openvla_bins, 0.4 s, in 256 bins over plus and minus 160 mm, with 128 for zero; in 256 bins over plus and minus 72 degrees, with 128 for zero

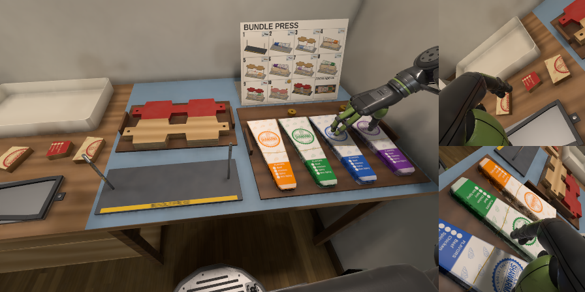R 415 -52 584, 0 64 77, -99 7 -7, 96, tips 15 -11 123, 24 104 125, 6 104 126, -10 40 66, -21 39 60. L -494 18 317, 0 65 76, 18 74 -64, 96, tips 15 12 123, 23 -106 124, 6 -106 125, -10 -40 66, -21 -39 60. Base. Head -10 49. Camera 493, 0 -65 -76

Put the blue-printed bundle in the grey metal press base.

125 152 153 128 127 127 254 128 128 128 128 128 128 128 128 128 128 128 128 128 128 128 128 128 128 128 128 128 255 128 128 128 128 128 128 128 128 128 128 128 128 128 128 128 128 128 128 128 128
